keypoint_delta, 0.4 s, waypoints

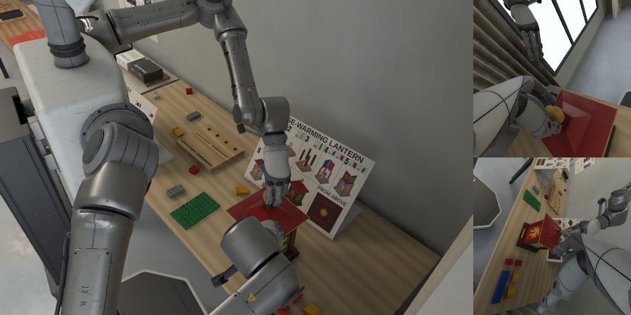R 99 698 438, 52 85 -4, -17 15 97, 104, tips 9 -10 133, 25 112 135, 7 113 135, -11 113 131. L 99 753 685, 0 100 1, -14 -1 99, 27, tips 15 -27 134, 26 -70 136, 7 -70 135, -11 -44 68. Base. Camera 1031, 1 67 74, 100 -1 0

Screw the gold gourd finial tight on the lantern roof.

R500500501t500500500i500500500 L501500501520501480476501518t502477494i498513497m499509497r500499495 B500500500
